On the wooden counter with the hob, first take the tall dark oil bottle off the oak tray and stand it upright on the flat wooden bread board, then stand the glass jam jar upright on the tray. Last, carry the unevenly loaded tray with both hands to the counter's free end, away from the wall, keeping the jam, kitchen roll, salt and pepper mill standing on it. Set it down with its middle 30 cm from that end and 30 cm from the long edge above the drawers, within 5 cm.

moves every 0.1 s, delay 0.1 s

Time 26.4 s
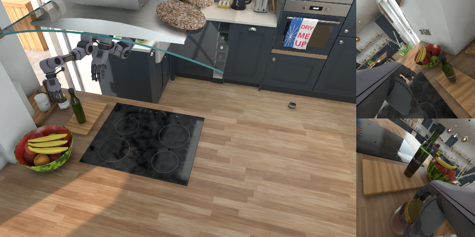C544 R305775584499600500541501409061t515509624i524584625m505586625r486580622l465580609e332734674 L389710560500600500535500594096t515512623i526395624m505394625r484394622l460398603e406718638

R502483500499500499500
R502474501498500499500
R504463502497500499500
R508456503496501498500
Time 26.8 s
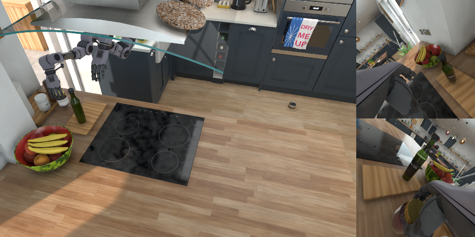C544 R306768584500600499541499409061t515509624i524584625m505586625r486580622l465580609e332734674 L389710560500600500535500594096t515512623i526395624m505394625r484394622l460398603e406718638

R511453503495501497500
R512451505494500497500
R514452506495500498500
R518453506496500498500
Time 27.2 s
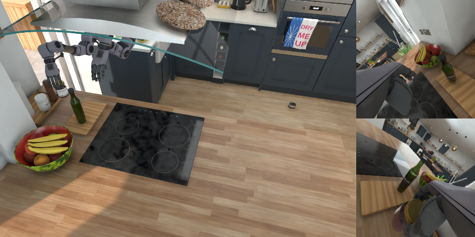C544 R311746586504599490540489409061t515509624i524584625m505586625r486580622l465580609e333735675 L389710560500600500535500594096t515512623i526395624m505394625r484394622l460398603e406718638

R521455506
R523455507499500499500
R522462507
R519468506
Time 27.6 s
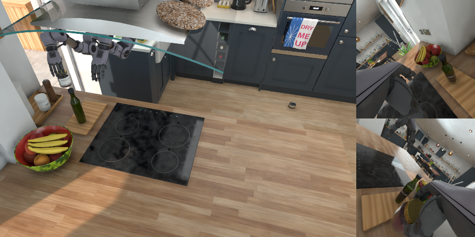C544 R321727590505599487540486409061t515509624i524584625m505586625r486580622l465580609e338733671 L389710560500600500535500594096t515512623i526395624m505394625r484394622l460398603e406718638

R513478504
R508485502
R504492500
hold
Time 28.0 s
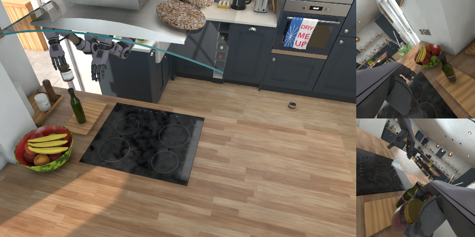C544 R326719591506599487540486409061t515509624i524584625m505586625r486580622l465580609e344730666 L389710560500600500535500594096t515512623i526395624m505394625r484394622l460398603e406718638

R500499500
hold
B501500499
B506500491
B516501477
